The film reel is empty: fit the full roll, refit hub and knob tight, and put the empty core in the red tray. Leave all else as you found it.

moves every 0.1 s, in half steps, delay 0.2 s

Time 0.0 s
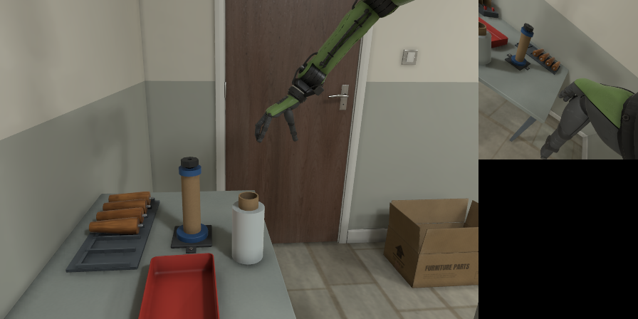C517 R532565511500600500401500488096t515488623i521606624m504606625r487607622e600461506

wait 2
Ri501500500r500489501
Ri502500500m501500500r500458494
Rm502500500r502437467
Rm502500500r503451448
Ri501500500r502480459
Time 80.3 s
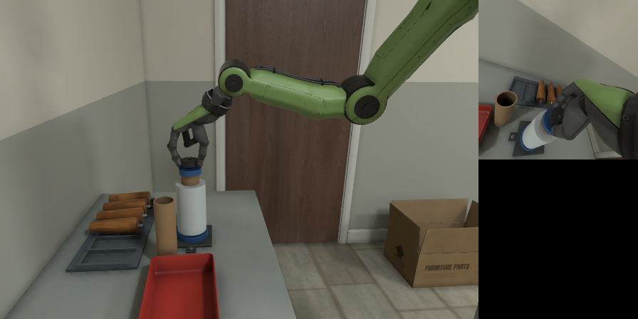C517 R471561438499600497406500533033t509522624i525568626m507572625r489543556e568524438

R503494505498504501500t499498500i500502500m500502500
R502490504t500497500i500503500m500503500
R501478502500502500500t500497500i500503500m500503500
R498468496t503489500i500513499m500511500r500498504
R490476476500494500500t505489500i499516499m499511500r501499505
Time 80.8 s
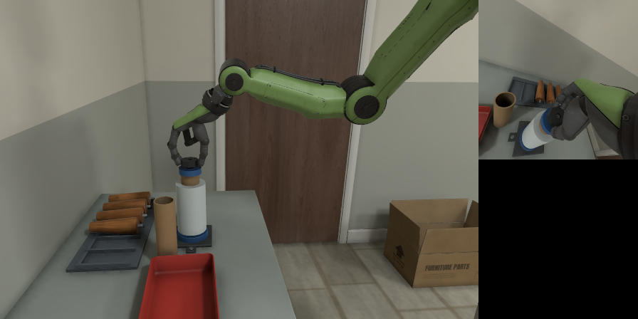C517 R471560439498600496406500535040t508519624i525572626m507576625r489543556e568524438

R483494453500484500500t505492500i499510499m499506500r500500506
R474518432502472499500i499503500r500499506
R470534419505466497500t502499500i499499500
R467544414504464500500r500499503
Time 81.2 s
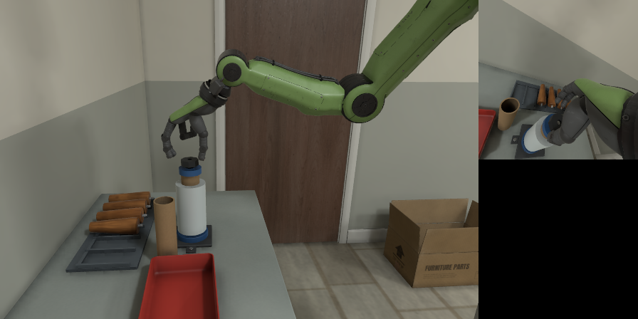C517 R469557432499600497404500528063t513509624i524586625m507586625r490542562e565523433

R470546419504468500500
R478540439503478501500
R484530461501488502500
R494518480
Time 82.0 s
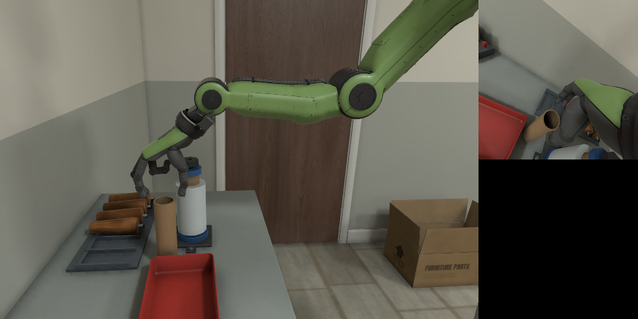C517 R461569412500600500400500499063t515508624i523585625m507585625r490540566e558519421

R504528494500498500500t500506500i500494500m500495500
R504534495i500494500m500495500
R501530497t500505500i500495500m500495500
R500522500t500504500i500496500m500495500
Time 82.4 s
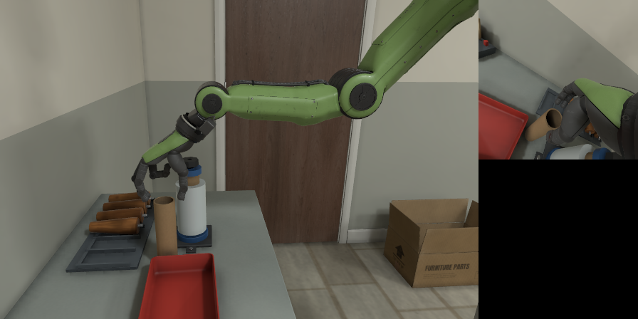C517 R461573411500600500400500498054t515512624i523581625m506581625r490540566e558519421

R500512500t500504500i500496500m500496500
Rt500504500i500496500m500496500
Rt500504500i500496500m500496500
Rt500504500i500496500m500496500
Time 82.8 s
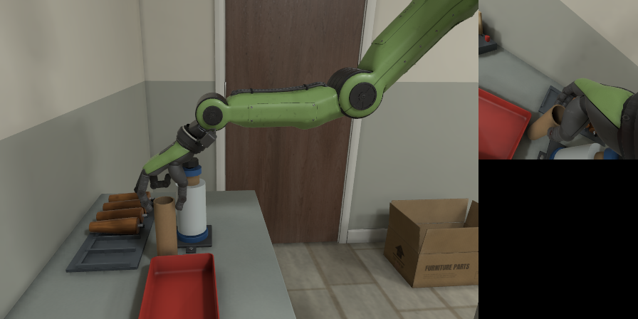C517 R462577411500600500400500498043t515517624i523575625m506576625r490540566e558519421

Rt501500500i500501500m500501500
Rt500505500i500499500m500499500
Rt501509499i500497500m500497499r500500497
Rt500511498i499495499m500494498
Ri499495499r500500497
R500496500t500510498i499493499m500493499r500500497
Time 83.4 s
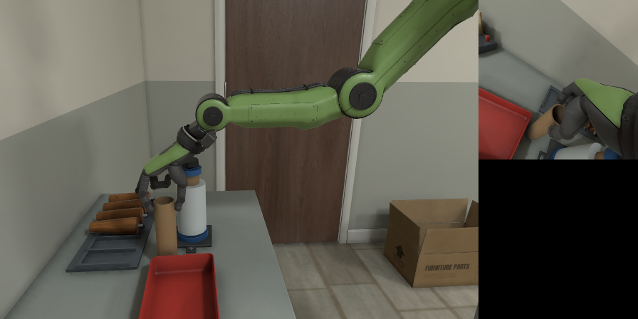C517 R462577411500600500400500498039t515520624i524574625m506574625r490540564e558519421

R500472500t500509498i500494499m500494499
R502442499t501509499i500495499m500495499r500501497
R504418500500502500500t501509499m500496499r500501497
R509404500t501508499i499496500
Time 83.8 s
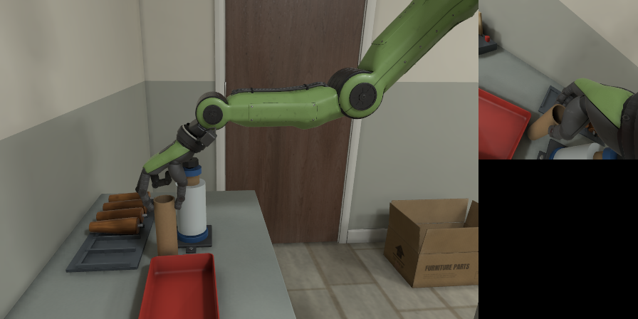C517 R461573411500600500400500498038t515520624i524572625m506573625r490540560e559519421

R516392501500502500500r500501498
R522390500t500508499
R529392499i500496499r500501499
R533390499
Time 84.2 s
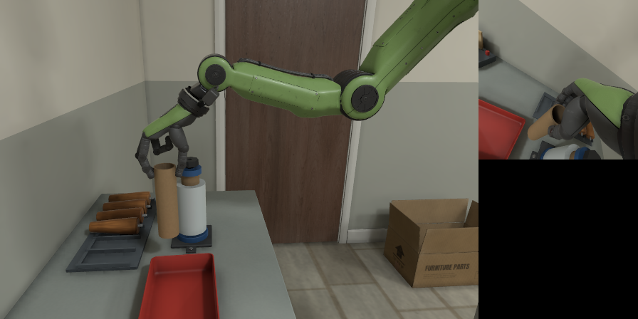C517 R464552411500600500400500500038t515519624i524573626m506573625r490542557e559520422

R541392497
R546396494m500497499
R551404485499496498500
R551416476499490498500
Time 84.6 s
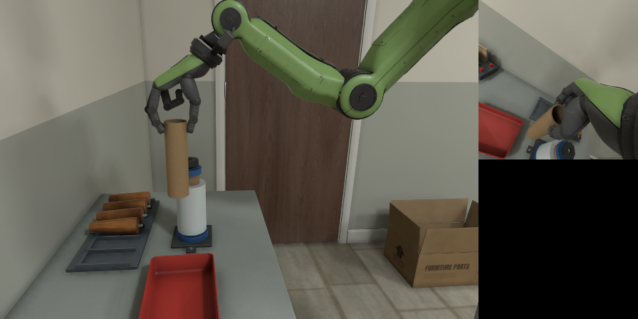C517 R472529411499600500400499500038t515519624i524572625m506573625r490543557e558519421

R540448464500486500500t501508499
R522484455500482500500
R498528447501480497500
R478562444501480497500
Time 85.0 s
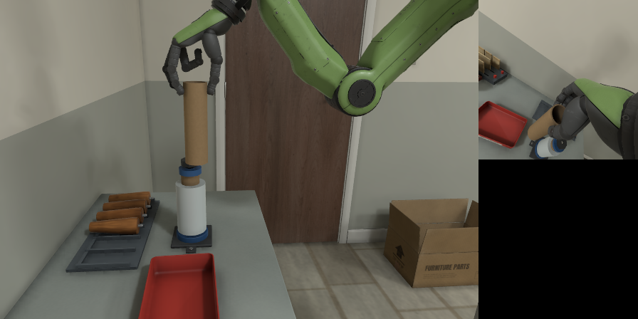C517 R481515405499600500400499493038t515519624i524572625m506573625r490543557e557518416

R466586448500482500500
R463596454500486500500
R466602464500492500500
R470606473499494503500
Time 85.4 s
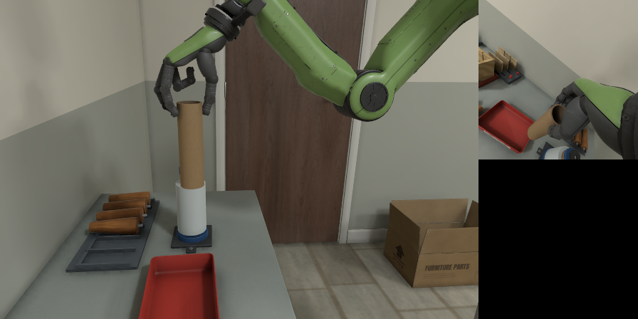C517 R477529394500600500402500479038t515519624i524572625m506573625r490543557e560519410

R477604481
R482598487
R489584492500500500500
R495564496
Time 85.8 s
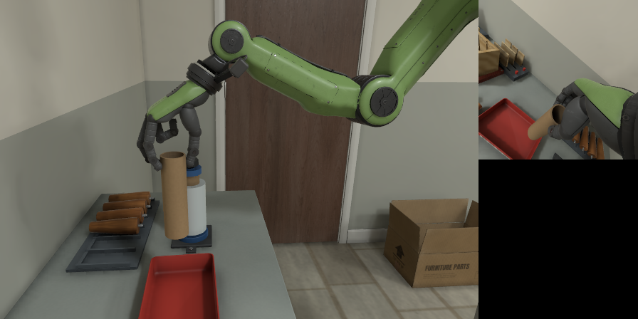C517 R471550389500600500403500475038t515519624i524572625m506573625r490543557e563521409

R497534499
hold
hold
hold
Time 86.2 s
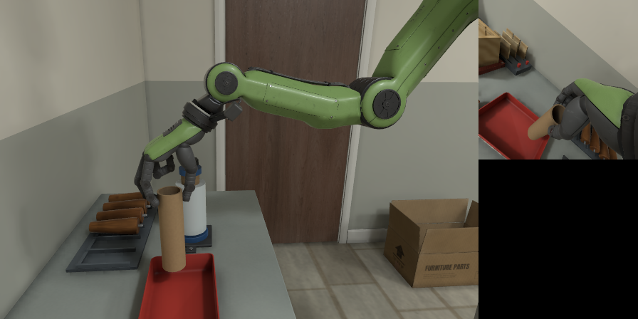C517 R470562388500600500403500475038t515519624i524572625m506573625r490543557e564522409

hold
R500500500
R500512500
R500532500
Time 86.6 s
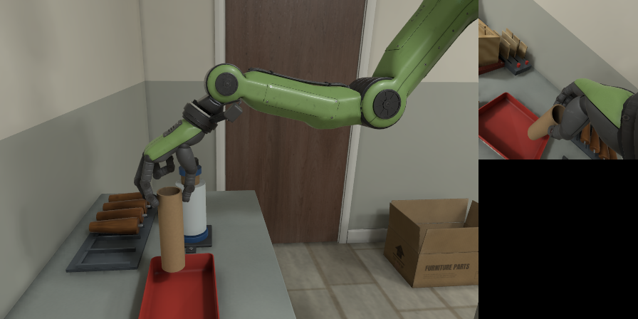C517 R470562388500600500403500475038t515519624i524572625m506573625r490543557e564522409

R500548500500502500500
R500558500
R500552500
R500538500
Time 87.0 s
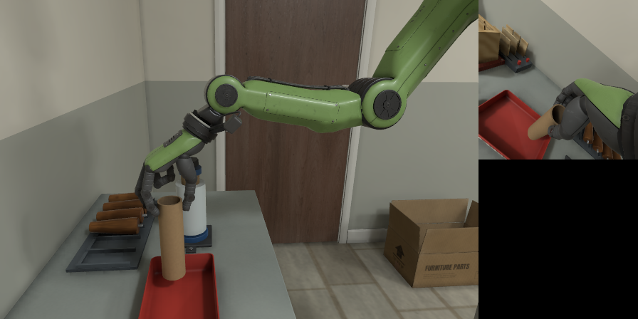C517 R470569388500600500403500476038t515519624i524572625m506573625r490543557e564522409

R500520500
hold
R503504501
hold
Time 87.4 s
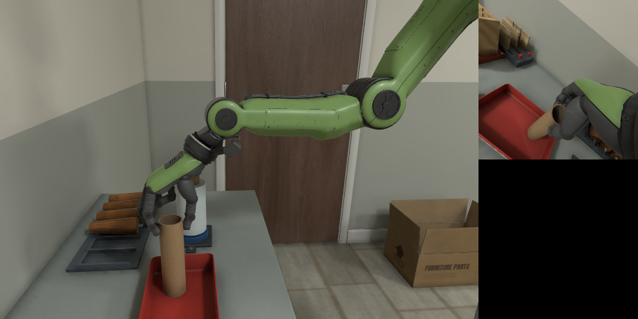C517 R469576388500600500403500476038t515519624i524572625m506573625r490543557e564522410

hold
R500502500t501504500i499498500m500498500
R502500499t500499500i500499500m500499500
R502498499t500499500i500501500m500502500
R500492500t500498500i500503500m500503500
R500470500t500497500i500504500m500504500
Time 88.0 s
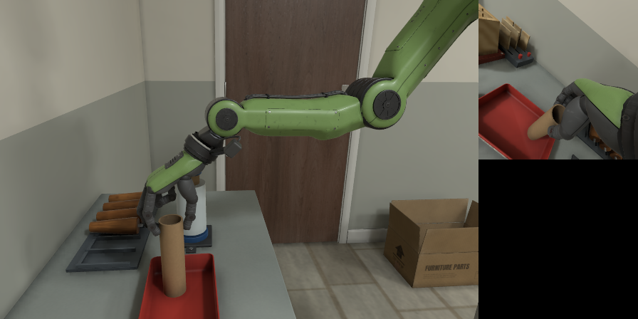C517 R470576388500600500403500476040t515518625i524573625m506573625r490543557e564522410

R501444502t500493500i500508500m500508500r500499502
R513422507t500485500i500515500m500515500r500499505
R526408516500502500500i500514500m500514500r500499505
R546414528500504500500r500499505
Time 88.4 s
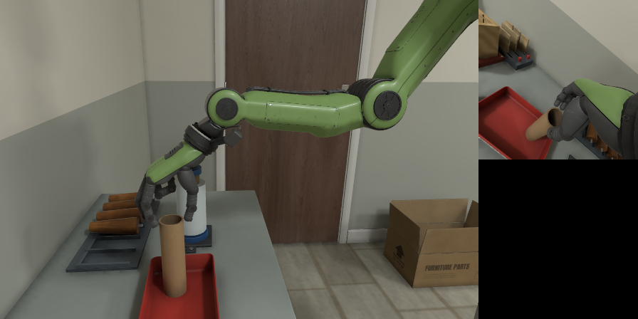C517 R470568389500600500403500476053t515513625i524580626m507581625r490542558e565523410

R559430537500508500500r500499504
R557454536500508500500r500499503
R544474529499506498500
R523490515501504497500r500500501
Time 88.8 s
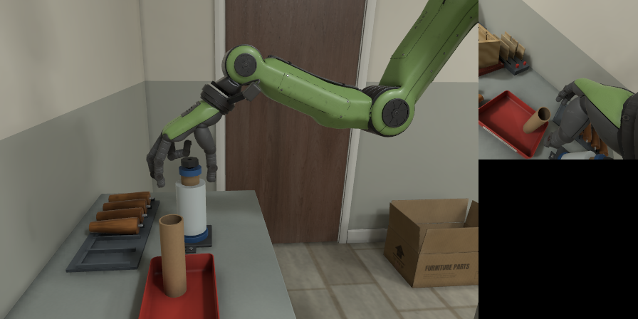C517 R480551395499600500402499480075t515502625i524592625m507592625r490540564e573528413

hold
hold
hold
R501500502
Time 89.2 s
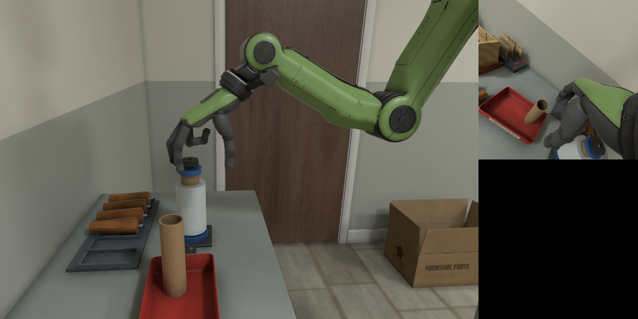C517 R485549397500600500402500482076t515501625i524592625m507592625r490540566e574529414

hold
hold
hold
hold
